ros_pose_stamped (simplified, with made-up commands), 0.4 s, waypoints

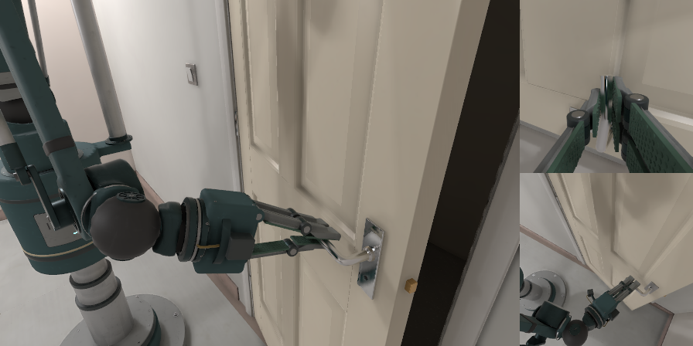R 770 409 958, 22 91 -34, -3 36 93, 14. Camera 1071 116 1289, -76 47 -45, 54 84 -5
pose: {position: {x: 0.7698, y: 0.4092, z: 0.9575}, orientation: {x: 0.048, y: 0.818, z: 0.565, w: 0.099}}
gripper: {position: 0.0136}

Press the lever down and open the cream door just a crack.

pose: {position: {x: 0.7700, y: 0.4069, z: 0.9574}, orientation: {x: 0.081, y: 0.815, z: 0.570, w: 0.062}}
gripper: {position: 0.0379}
